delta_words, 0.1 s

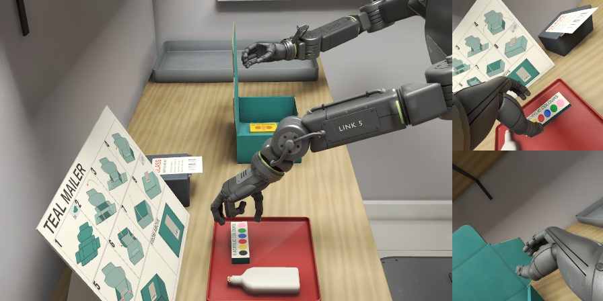R 60 546 1601, -51 14 -85, -86 -10 50, 27, tips 13 20 104, 18 59 105, 4 59 105, -10 60 103, -24 61 92. L 7 648 957, 0 100 0, 100 0 1, 56, tips 13 -5 104, 19 -74 105, 5 -73 105, -9 -34 55, -18 -33 50. Camera 719, -1 46 89, 100 3 0

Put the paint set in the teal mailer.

R right 0 open 1t500500500i500501500r500499500l500501500 L down 18 away 1 close 1t500500500i501501500m500500500r500500500l499500499
